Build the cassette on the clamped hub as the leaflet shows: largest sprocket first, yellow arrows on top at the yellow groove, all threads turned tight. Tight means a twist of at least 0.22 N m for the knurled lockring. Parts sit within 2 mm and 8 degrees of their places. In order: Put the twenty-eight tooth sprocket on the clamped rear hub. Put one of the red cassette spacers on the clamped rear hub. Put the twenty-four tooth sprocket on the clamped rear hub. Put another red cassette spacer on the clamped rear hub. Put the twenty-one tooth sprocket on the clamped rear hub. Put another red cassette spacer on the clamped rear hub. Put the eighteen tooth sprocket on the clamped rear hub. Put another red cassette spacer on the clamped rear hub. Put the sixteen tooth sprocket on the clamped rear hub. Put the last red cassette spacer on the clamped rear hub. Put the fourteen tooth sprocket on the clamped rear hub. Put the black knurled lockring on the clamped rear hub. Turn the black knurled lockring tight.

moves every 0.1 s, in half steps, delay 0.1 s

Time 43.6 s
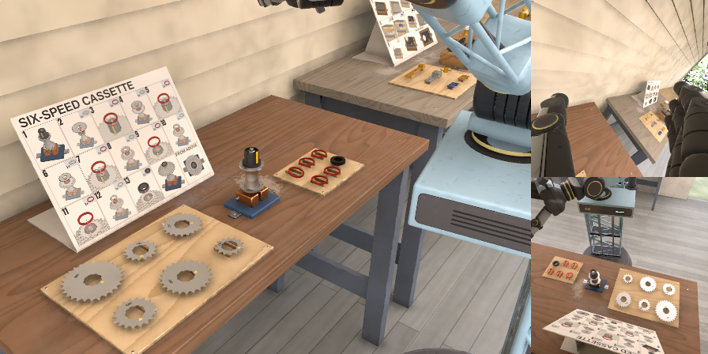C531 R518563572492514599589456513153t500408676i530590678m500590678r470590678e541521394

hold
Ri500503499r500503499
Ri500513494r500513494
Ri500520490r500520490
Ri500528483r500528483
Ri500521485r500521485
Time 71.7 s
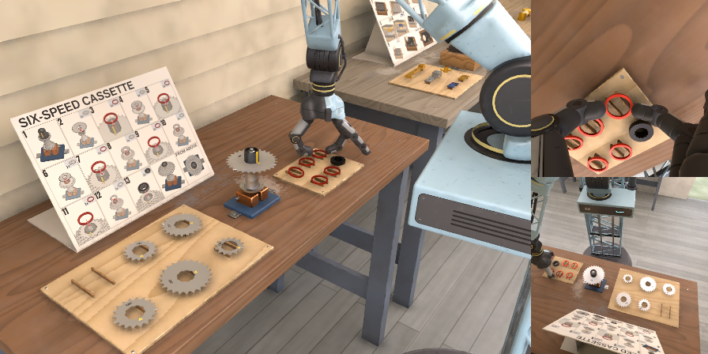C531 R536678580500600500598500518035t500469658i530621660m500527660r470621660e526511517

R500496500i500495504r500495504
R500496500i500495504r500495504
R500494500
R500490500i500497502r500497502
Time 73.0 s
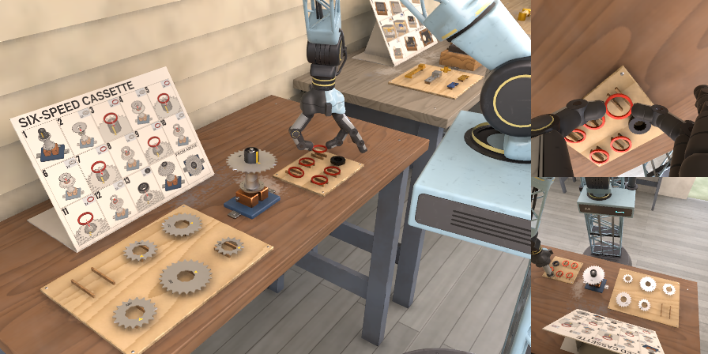C531 R536673579500600500598500518035t500469658i530613666m500527660r470613666e527508514

R462438454500486500500e510460425
R452434441498476499500e514456416
R448432432496470498500e521454415
R444430430496466498500e528456416
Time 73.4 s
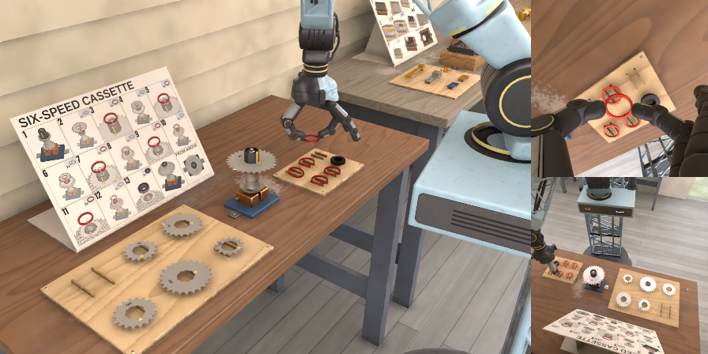C531 R528661570500600500596500528035t500469658i530613666m500527660r470613666e529500499

R442432430498466499500
R438436428498466499500
R438442423496466498500
R435452422496466498500
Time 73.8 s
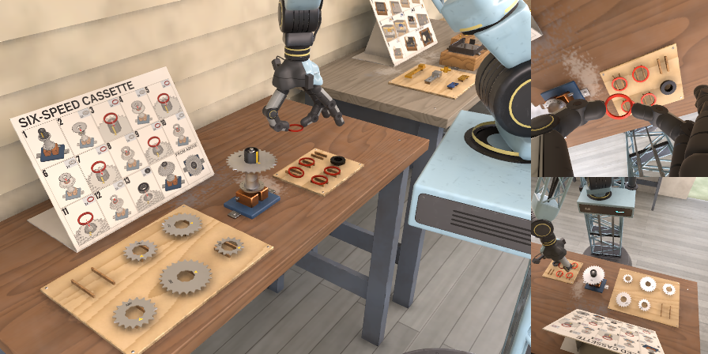C531 R514645553501600499585500553035t500469658i530613666m500527660r470613666e538489478

R432464418496466498500
R429484415496466498500
R431502416496468498500
R438516428498474499500
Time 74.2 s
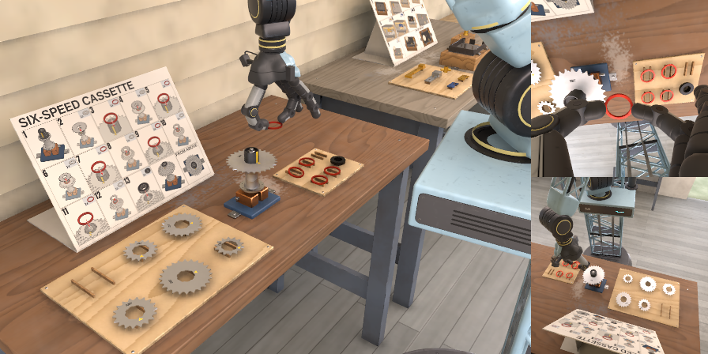C531 R500639536503600497569500572035t500469658i530613666m500527660r470613666e541487468

R450522442498480499500e479516473
R466522458e481516480
R478518472499496502500e485510489
R490510489e493504497
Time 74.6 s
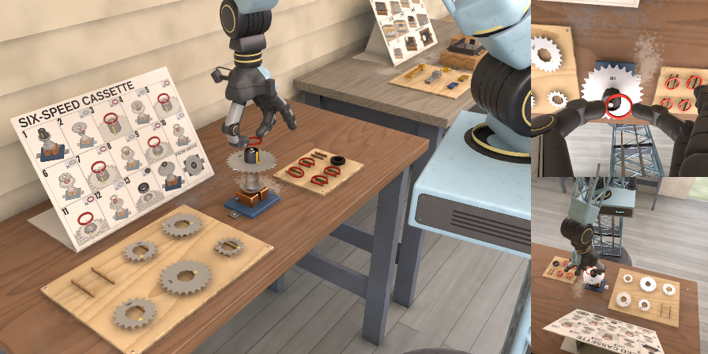C531 R491643524504600497560500580035t500469658i530613666m500527660r470613666e537490463

hold
hold
hold
R503502499
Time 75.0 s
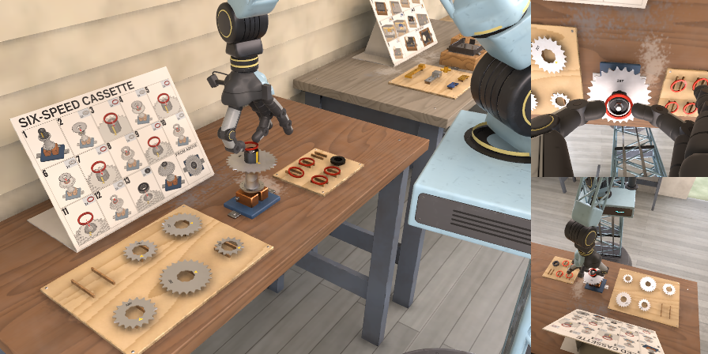C531 R490644524504600497560500580035t500469658i530613666m500527660r470613666e537490463

R503506497
R503506497
R503506497
R503504497
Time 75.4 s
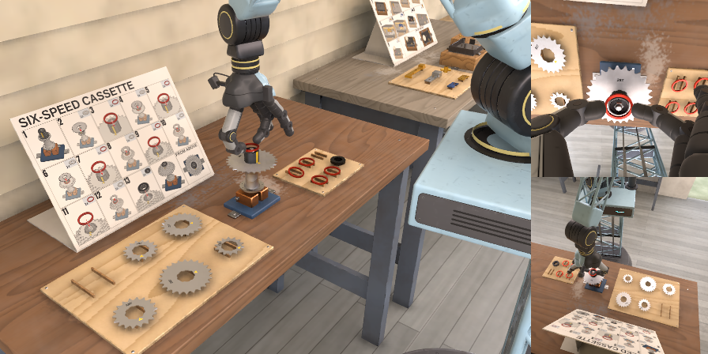C531 R490645523503600497560500580035t500469658i530613666m500527660r470613666e536490464

R503504497
R503502499
R503502499
R503502499
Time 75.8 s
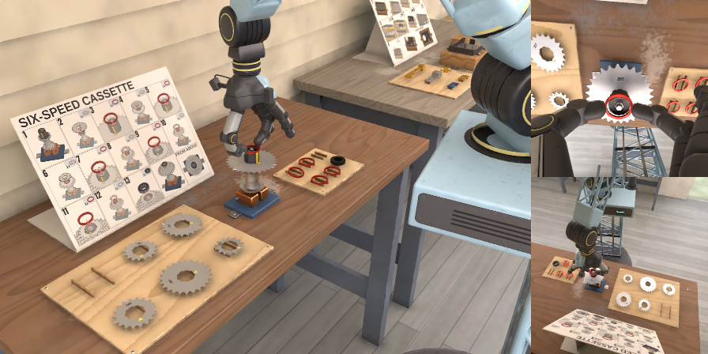C531 R491646523503600497560500580035t500469658i530613666m500527660r470613666e536490464

R503502499
R502502501501500503500
R502502501503500503500
R500502500504500506500
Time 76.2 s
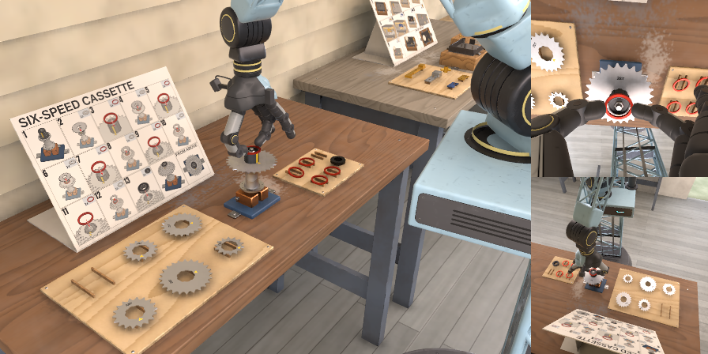C531 R491646523502600497560501580035t500469658i530613666m500527660r470613666e537490464

R500502500
hold
R500500500502500501500
hold
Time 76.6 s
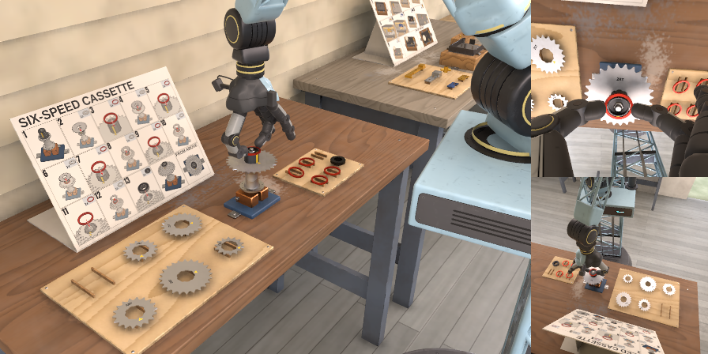C531 R491647523500600499560501580034t500469658i530613666m500527659r470613666e538489464

R500500500
hold
R500506500
R500512500
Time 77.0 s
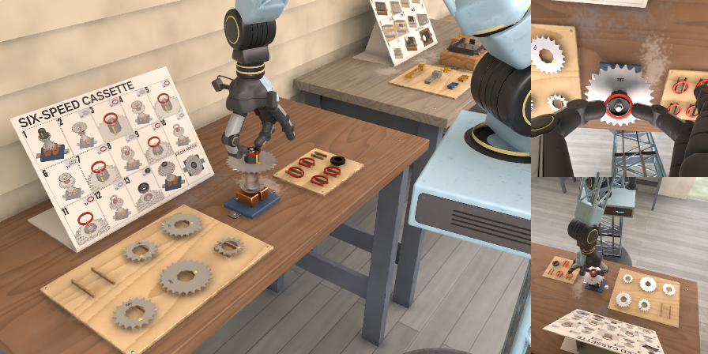C531 R491647523500600500560500580034t500469658i530613666m500527659r470613666e538489464

R500516500
R500518500
R500518500
R500516500
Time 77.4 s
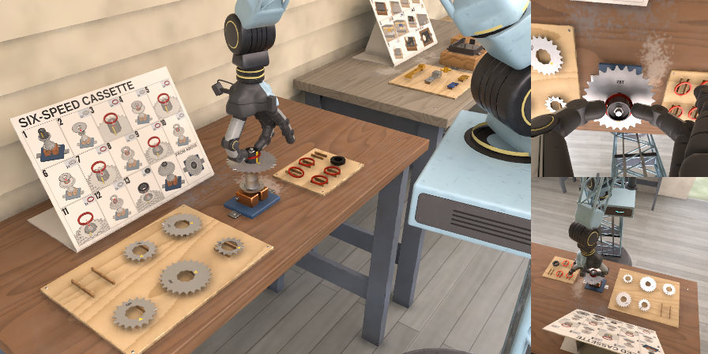C531 R491650523500600500560500580034t500469658i530613666m500527659r470613666e535491465

R500510500
R500506500
R500504500
hold
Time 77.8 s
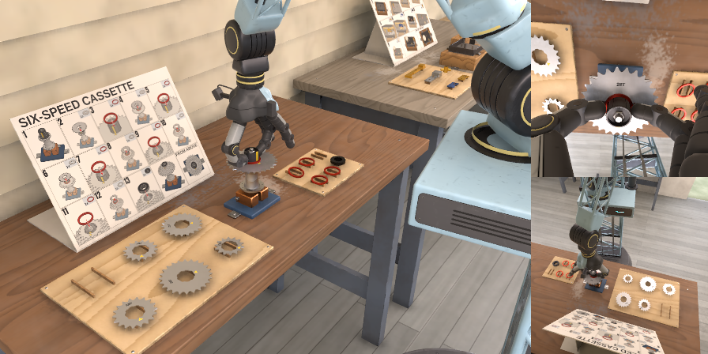C531 R491652523500600500560500580034t500469658i530613666m500527659r470613666e534492465

hold
Rt500501500m500499500
Rt500499500m500499500
Rm500501500
hold
Rt500498500m500502500
Rt500498500m500502500
Rt500495500i500501500m500506500r500501500
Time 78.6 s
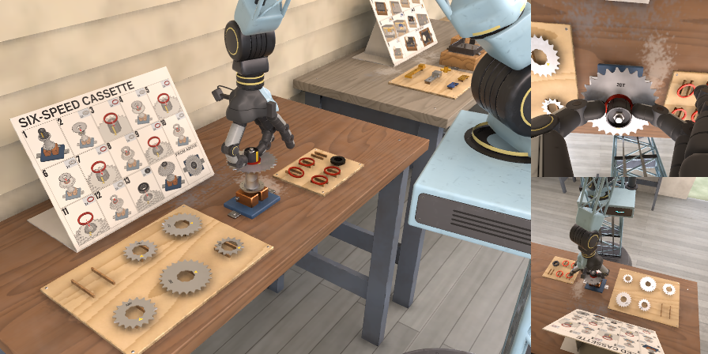C531 R491653523500600500560500580036t500468658i530613666m500528659r470613666e534492465

Ri500506496r500506496
Ri500508494m500505501r500508494
Ri500508494r500508494
Ri500506495r500506495
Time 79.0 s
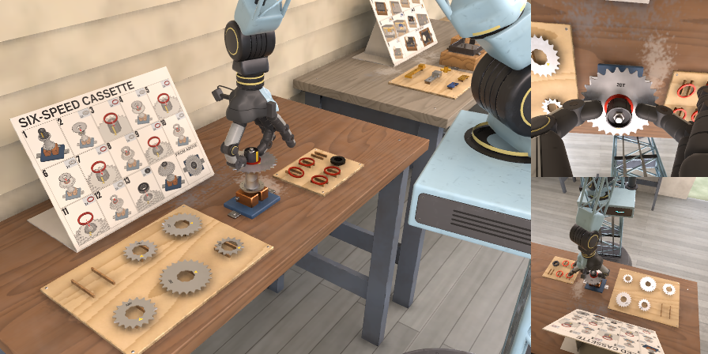C531 R491653523500600500560500580046t500464658i530619662m500533659r470619662e534492465

R502498501m500502501
Ri500502498r500502498
hold
R500490500
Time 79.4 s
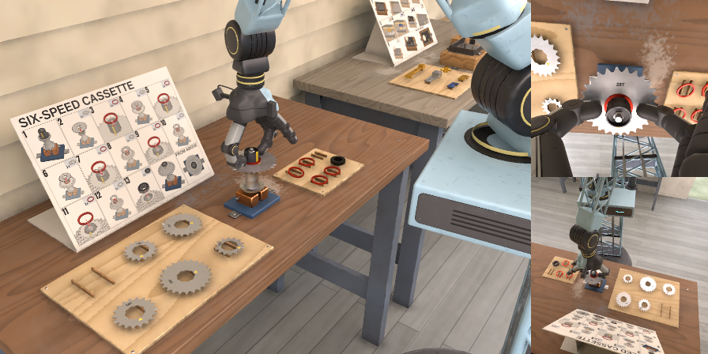C531 R491652523500600500560500580048t500464658i530624658m500534660r470624658e534492465

R500474500
R500460500
R500456500
R500466500
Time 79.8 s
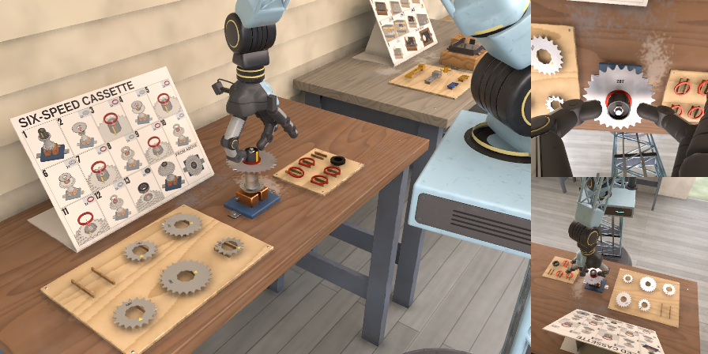C531 R491646523500600500560500580048t500464658i530625657m500535660r470625657e539488464

hold
hold
hold
hold
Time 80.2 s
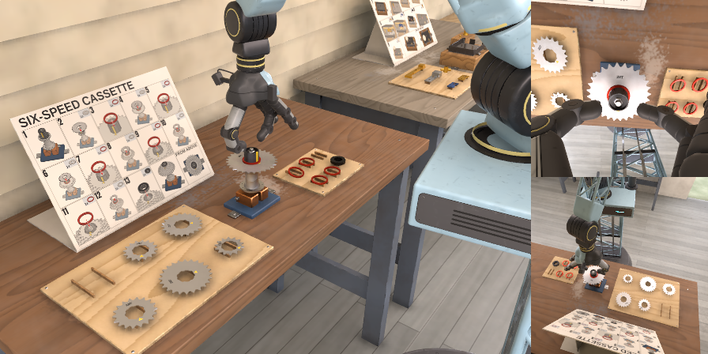C531 R491643523500600500560500580048t500464658i530625657m500535660r470625657e540487463

Rt500498503m500502502
Rt500486513m500514512
Rt500469519m500534518
Rt500453515m500541515
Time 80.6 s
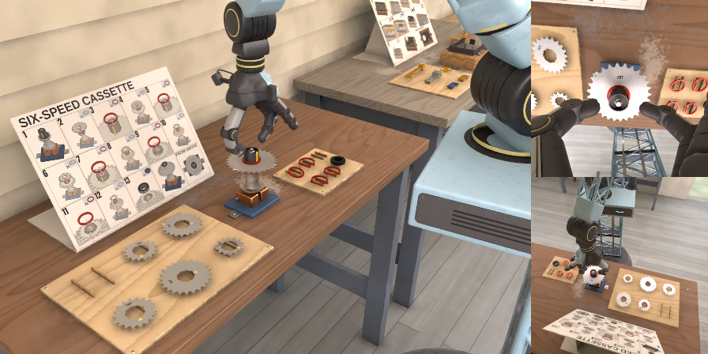C531 R491643523500600500560500580078t500450670i530625657m500551673r470625657e540487463

Rt500460506m500534506
Rt500475500m500520501
Rt500488498m500512499
Rm500506499
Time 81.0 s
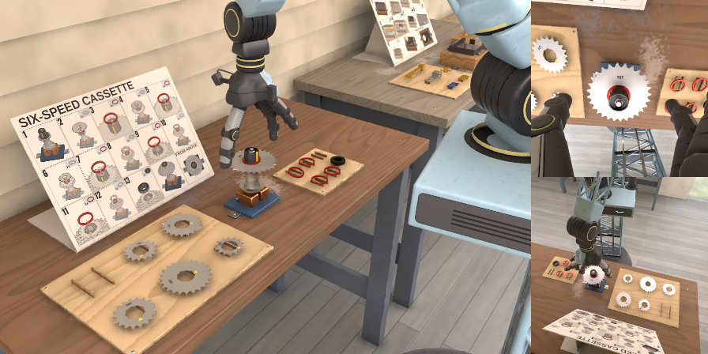C531 R491643523500600500560500580153t500411677i530625657m500586679r470625657e540487463

hold
R499492497
R497478492
R492468479500496500500t500503500m500497500
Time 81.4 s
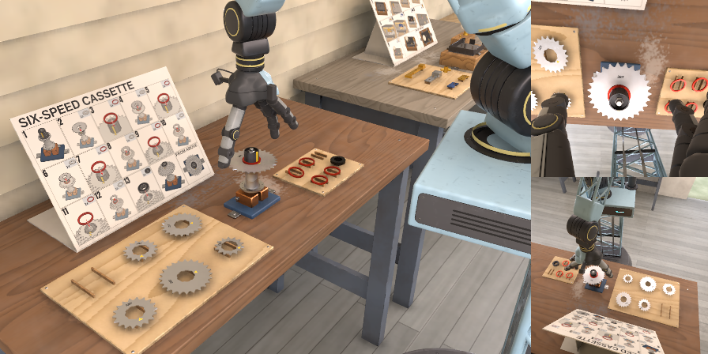C531 R491641522500600500560500580153t500407676i530625657m500590678r470625657e542486462

R482468457500490500500t500507500m500493500
R471478434500480500500t500509500m500491500
R464488415500472500500t500510499m500490499
R461498407500466500500t500509499m500490499e511500461
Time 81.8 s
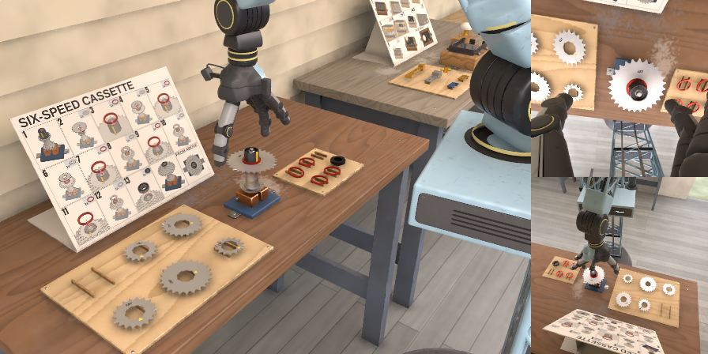C531 R485637509500600500549500587139t500417676i530625657m500580678r470625657e547484457

R462506406500464500500t500508500m500490500e502506461
R462520406500464500500t500507500m500490500
R462530410500464500500t500507500m500489500
R462542415498464499500t500507499m500495500
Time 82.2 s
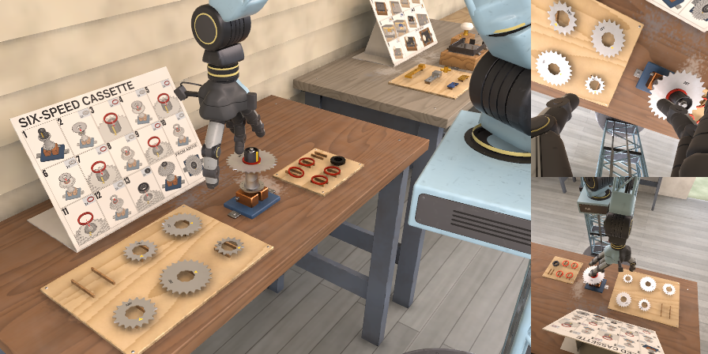C531 R478639492500600500528500596120t500425676i530625657m500569678r470625657e547485450

R465552418497464501500t500507499m500495500
R468558421499466502500t500507499m500496500
R469560424499466502500t500499501i500499501m500493501r500499501
R469564424499464502500t500509502i500495504m500479500r500495504
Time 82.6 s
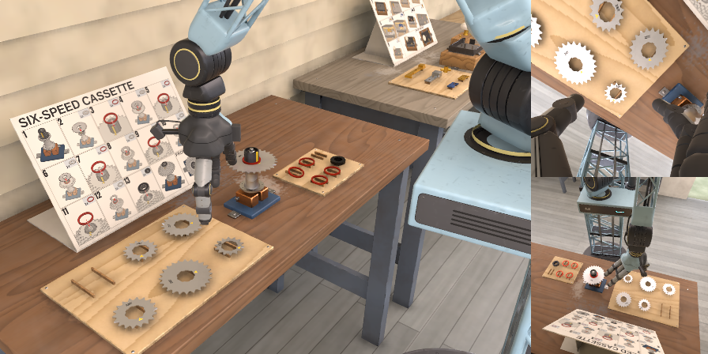C531 R471652473501600500499500600105t500433676i530625657m500561678r470625657e538493444

R468564426499464502500t500499500i500501500m500501500r500501500
R470560431499464502500t500503499m500506499
R474554437499464502500t500503499m500508500
R480544451499470502500t500502500i500501499m500504500r500501499
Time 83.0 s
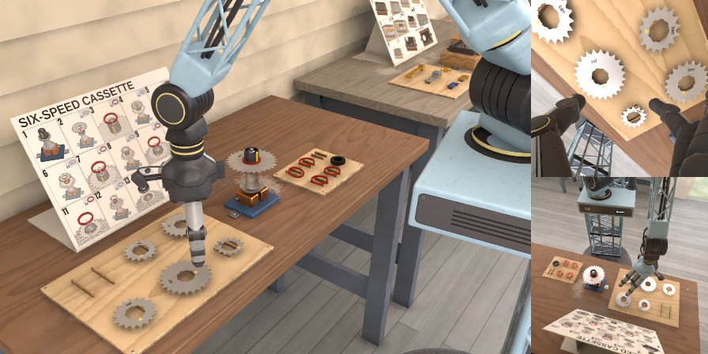C531 R465663460500600500476500597101t500435676i530624657m500559678r470624657e531499440

R484532464499476502500t500501500
R491518476497484501500
hold
hold
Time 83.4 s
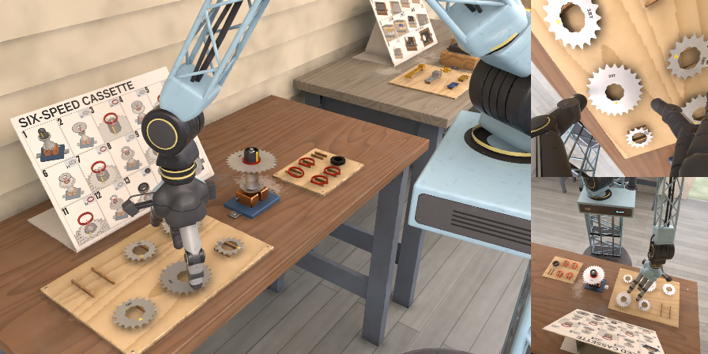C531 R462669453500600500461500592101t500437676i530624657m500561678r470624657e527504438

R502500501
hold
R497502497
R493504490
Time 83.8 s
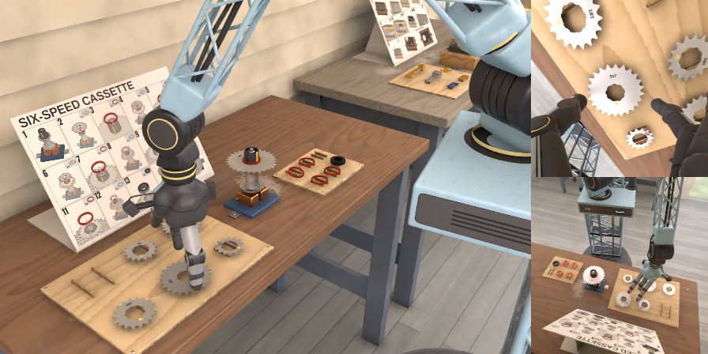C531 R462670453500600499461501592101t500437676i530624657m500561678r470624657e526504439

R494510489
R497514492
R501514498
R500516500
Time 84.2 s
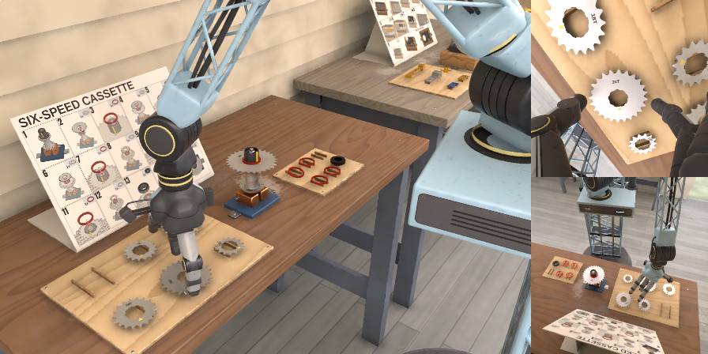C531 R461672451500600499461501592101t500437676i530624657m500561678r470624657e525506438

R499514502
hold
R502500501
Rt500502500m500499500
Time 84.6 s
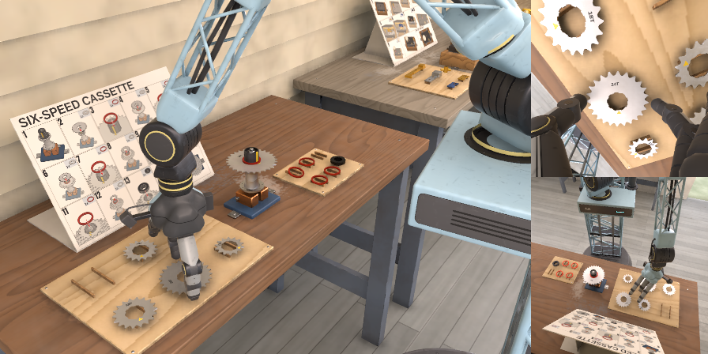C531 R461674451500600499461501592101t500437676i530624657m500561678r470624657e524507438

Rt500505500m500496500
hold
Rm500496500
Rm500496500
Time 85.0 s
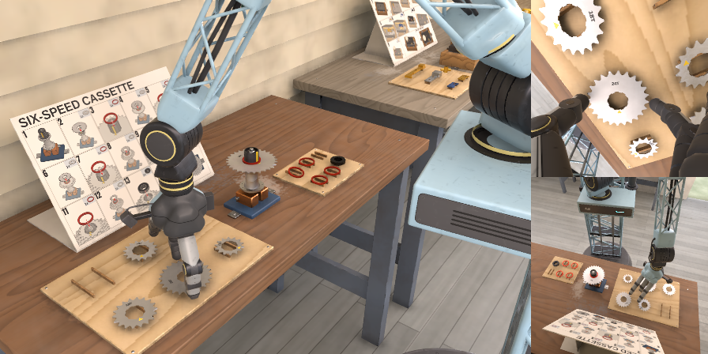C531 R461674451500600499461501592092t500441676i530624657m500556678r470624657e524507438

Rt500502500m500496500
Rt500502500m500496500
Rt500503500m500495500
Rt500503500m500495500
Rt500503500m500495500
Rt500500499m500499500
Rt500504500i500498502m500494499r500498502
Ri500495504m500493499r500495504
Rt500506500i500494505m500491499r500494505
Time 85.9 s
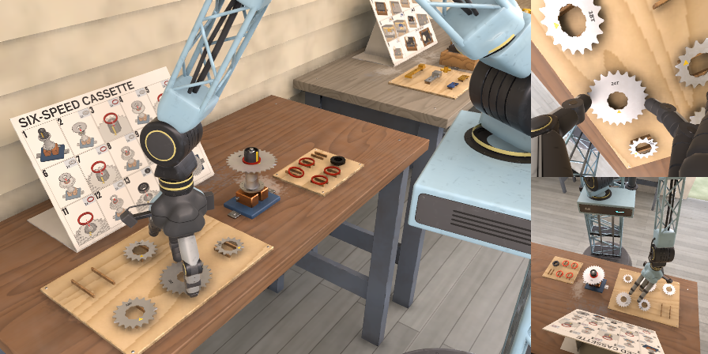C531 R461674451500600499461501592082t500445676i530624658m500549678r470624658e524507438

R500500500t500506500i500493506m500491500r500493506
R500500500t500507500i500493505m500490500r500493505
R501500498t500508499i500492506m500489499r500492506
R501498498t500508499i500492505m500490499r500492505
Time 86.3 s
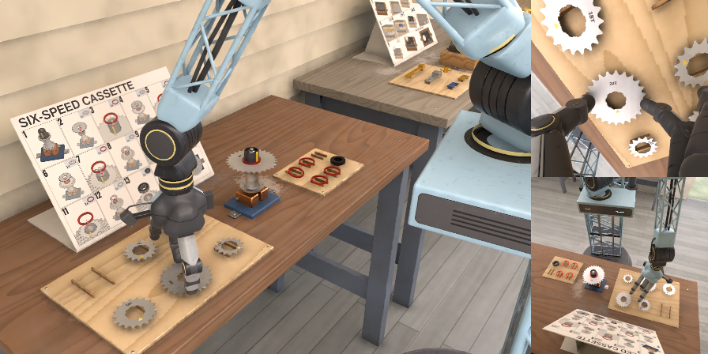C531 R461673451500600500461500592068t500451676i530615665m500542678r470615665e524507438

Ri500492505m500490498r500492505
R499498502t500508499i500492505m500488498r500492505
R499496502i500492505m500487498r500492505
R502492501i500492504r500492504
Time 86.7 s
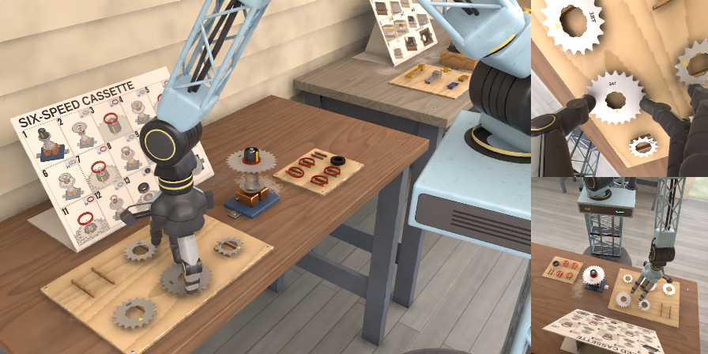C531 R461673451500600499461501592068t500451676i530605671m500542678r470605671e524507438

R502490501t500508499i500491504r500491504
R500486500
R500482500
R500486500
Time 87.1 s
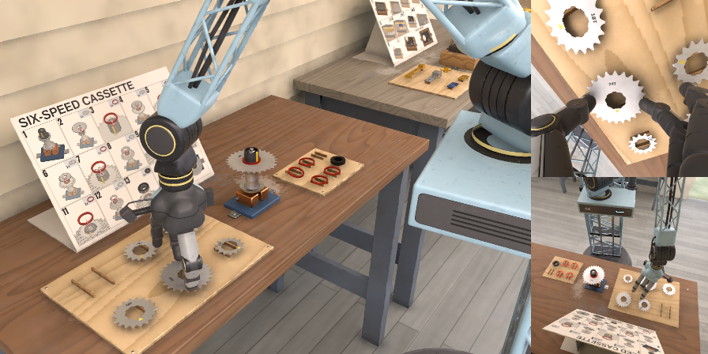C531 R461671451500600499461501592067t500451676i530596675m500541678r470596675e525506438

Re505500489
hold
hold
R504484511
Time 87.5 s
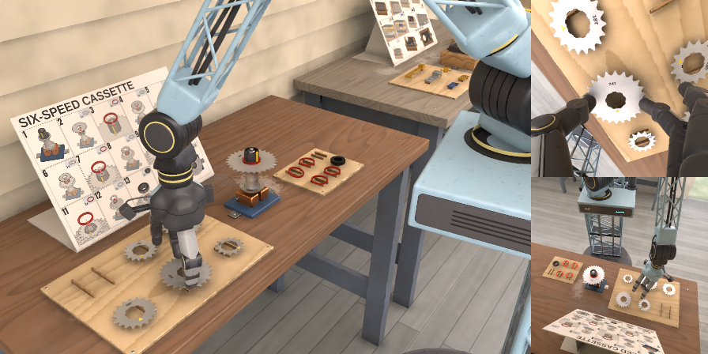C531 R461670451500600499461501592066t500451676i530596675m500541678r470596675e526505437

R508468521500502500500
R513456534501516498500
R519452546502530496500
R524448559502536495500
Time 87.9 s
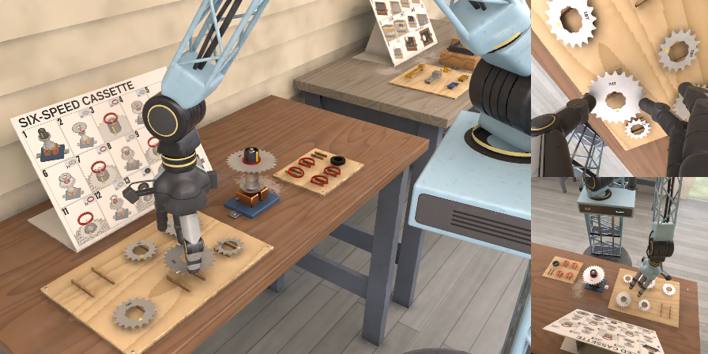C531 R463663456501600500468500595066t500451676i530596675m500541678r470596675e529502438

R528446568502538495500
R528446572500538496500
R530450573500538496500
R531452576501538494500
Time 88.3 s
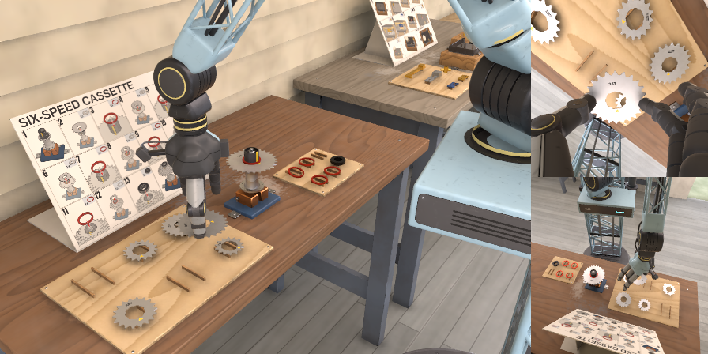C531 R470651472504600499499501600066t500451676i530596675m500541678r470596675e537494443

R529452575501538494500
R529454577500536496500
R530458580500536496500
R533462581498538495500
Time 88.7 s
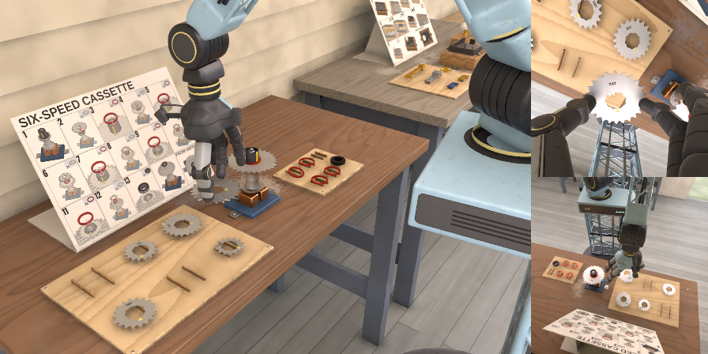C531 R476641488506600498526501597066t500451676i530596675m500541678r470596675e541489448

R533468581498538495500
R533478586498538495500
R533488587498538495500e486504526
R533498587498538495500
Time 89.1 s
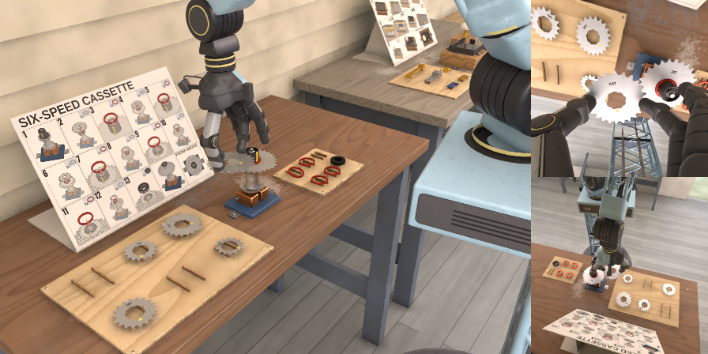C531 R482637503508599494549501587066t500451676i530596675m500541678r470596675e542487453

R534504584498536495500
R529508575499536497500
R525510562499534497500
R518510543499522497500
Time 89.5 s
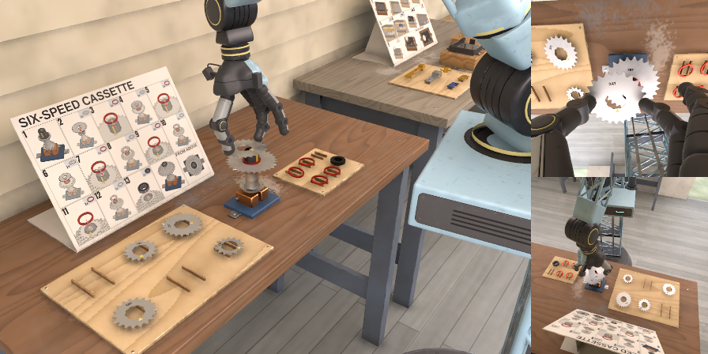C531 R488638520509599490570501571066t500451676i530596675m500541678r470596675e537490460

R511510529
R505504513
hold
hold
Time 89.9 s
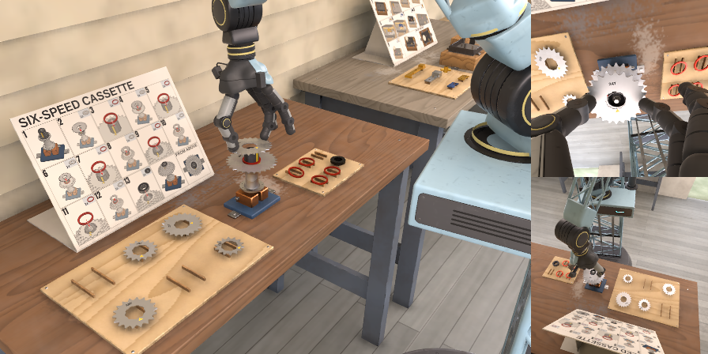C531 R490639525509599489575501566066t500451676i530596675m500541678r470596675e535491464

R500500500
hold
R502502501
R502504501
R504506500
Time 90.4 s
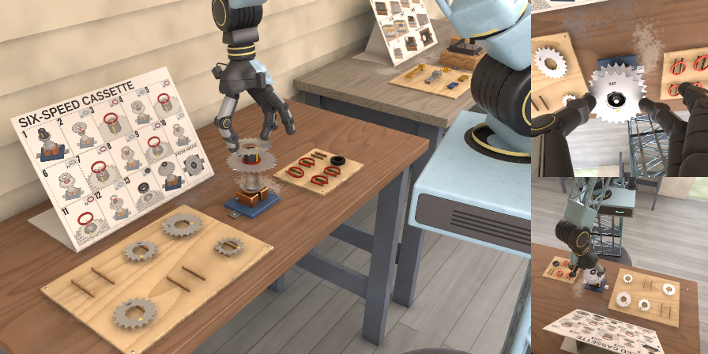C531 R491640525509599489575500567066t500451676i530596675m500540678r470596675e535491464

R503506497
R504506495
hold
R503502499
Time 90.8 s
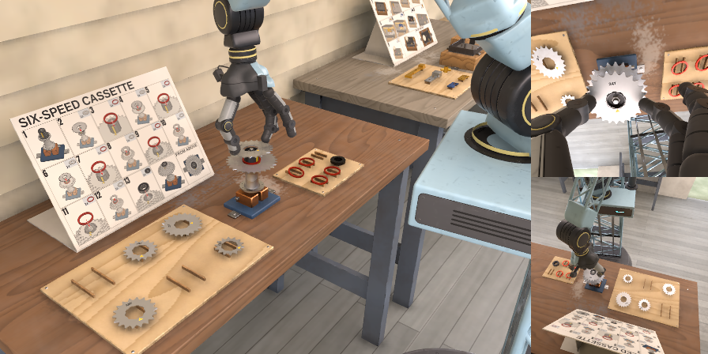C531 R491641524509599489575500567066t500451676i530596675m500540678r470596675e534492464

R503502499
R503502497
hold
R501502498503502503500
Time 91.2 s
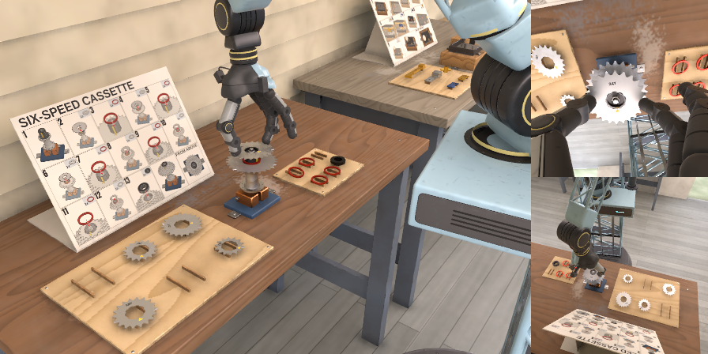C531 R492641524509599489575500567066t500451676i530596675m500540678r470596675e534492464

R503502499507502508500
R503502497509500509500
R501500498508500506500
hold
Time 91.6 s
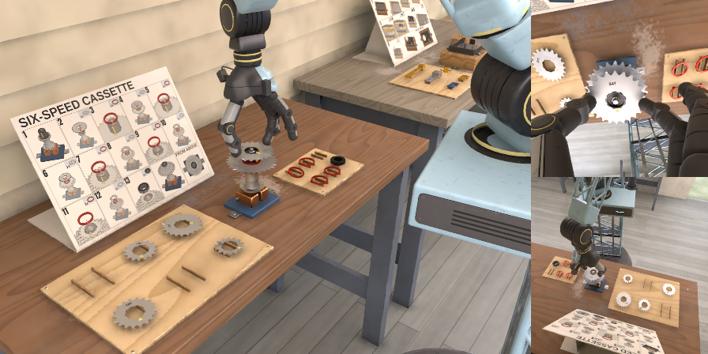C531 R492642524504600495575501566066t500451676i530596675m500540678r470596675e537490462

hold
hold
R502504501
R500510500
R500514500
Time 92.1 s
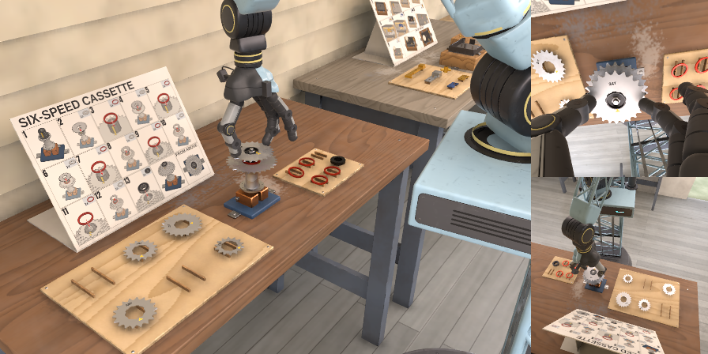C531 R492642524504600495575500566066t500452676i530596675m500540678r470596675e537490462

R500514500
R500512500
R500512500
R500508500
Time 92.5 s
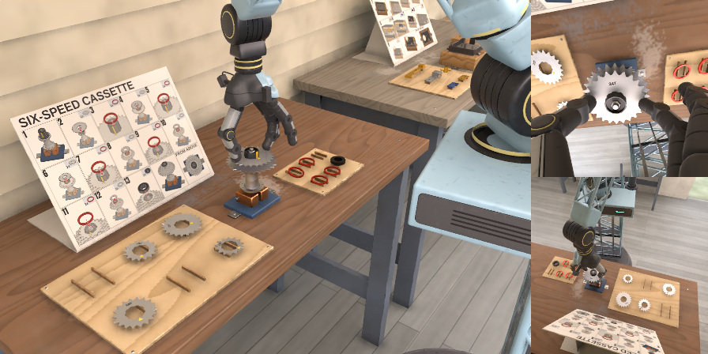C531 R492645524504600495575500566066t500452676i530596675m500540678r470596675e535491463

R500506500
hold
hold
Ri500499501m500489498r500499501
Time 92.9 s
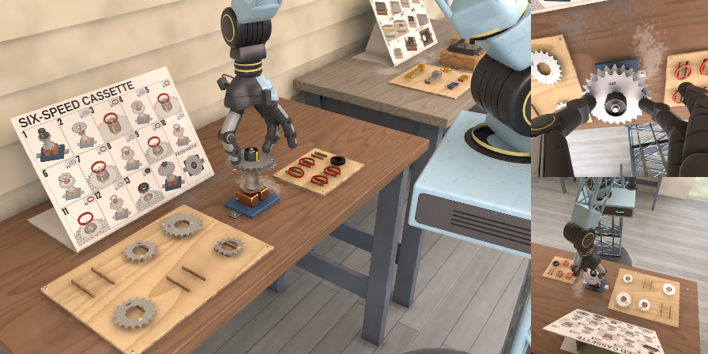C531 R492647524504600495575500566066t500452676i530596675m500540678r470596675e534492463

Rt500504500i500505498m500495499r500505498
Rt500494501i500514493m500508501r500514493
Rt500485500i500524485m500520500r500524485
Rt500483500m500523500
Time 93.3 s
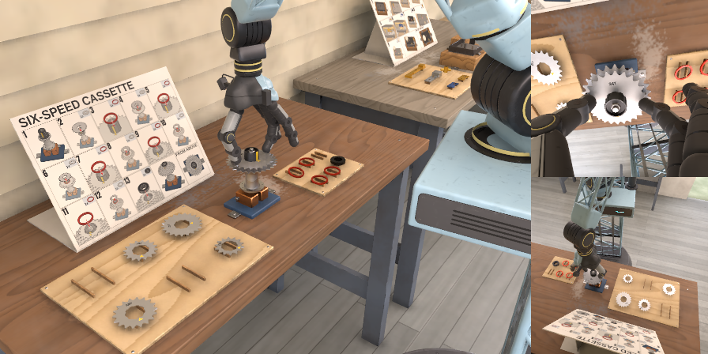C531 R492647524504600495575500566076t500447676i530609669m500547678r470609669e534492463

Rt500486499i500514489m500519499r500514489
Rt500494500i500509493m500507500r500509493
Rr500505496
Ri500502498m500499500
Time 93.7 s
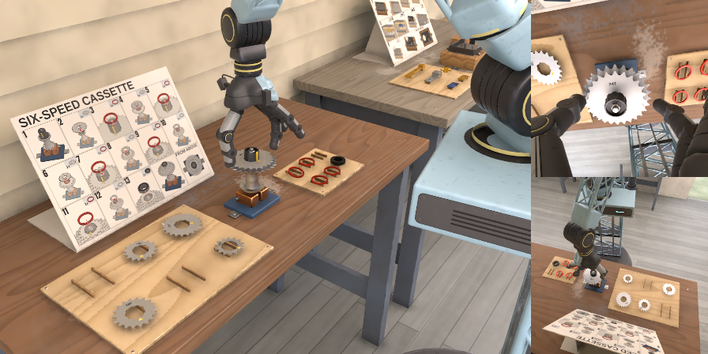C531 R492647524504600495575500566106t500435676i530624657m500564678r470624657e534492463

hold
hold
hold
hold
R502496501
